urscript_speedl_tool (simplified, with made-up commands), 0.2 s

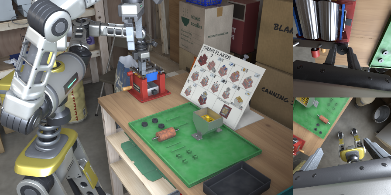R -51 310 968, 0 100 0, -18 0 -98, 110. L -54 654 1500, -1 100 0, 38 0 -93, 28. Base. Camera 817, -2 48 88, 100 5 0

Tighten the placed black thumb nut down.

right: speedl(in_tool([0.000, 0.000, 0.000, 0.00, 0.00, 0.00]), a=5)
right: rq_move(0)
left: speedl(in_tool([0.004, 0.001, 0.000, 0.01, -0.01, 2.24]), a=5)
left: rq_move(255)
set_base([0.000, 0.000, 0.00])
